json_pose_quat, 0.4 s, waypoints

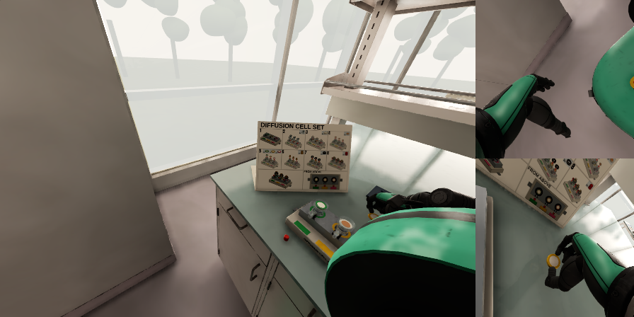R 155 -650 900, 0 -1 -100, 81 -59 0, 17, tips 18 24 107, 17 68 108, 6 45 64, -10 42 58, -22 41 52. L 131 312 419, -13 16 -98, -99 7 14, 96, tips 15 12 123, 21 -106 124, 4 -106 125, -13 -107 122, -28 -104 102. Base. Head -32 28. Camera 122 -48 1343, 70 -47 -54, -53 -85 5
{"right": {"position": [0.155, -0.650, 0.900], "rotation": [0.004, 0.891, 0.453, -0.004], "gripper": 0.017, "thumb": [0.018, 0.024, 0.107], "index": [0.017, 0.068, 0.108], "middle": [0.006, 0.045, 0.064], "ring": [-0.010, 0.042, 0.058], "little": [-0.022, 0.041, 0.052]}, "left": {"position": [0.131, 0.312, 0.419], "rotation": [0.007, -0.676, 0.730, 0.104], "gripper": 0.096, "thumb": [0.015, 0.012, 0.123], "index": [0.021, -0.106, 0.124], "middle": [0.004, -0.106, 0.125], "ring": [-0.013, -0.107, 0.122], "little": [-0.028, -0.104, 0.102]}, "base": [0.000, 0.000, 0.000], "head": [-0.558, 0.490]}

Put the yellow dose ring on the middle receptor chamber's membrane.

{"right": {"position": [0.179, -0.548, 0.949], "rotation": [-0.002, 0.782, 0.623, 0.001], "gripper": 0.002, "thumb": [0.017, 0.027, 0.106], "index": [0.018, 0.062, 0.106], "ring": [-0.010, 0.041, 0.058], "little": [-0.021, 0.041, 0.052]}}
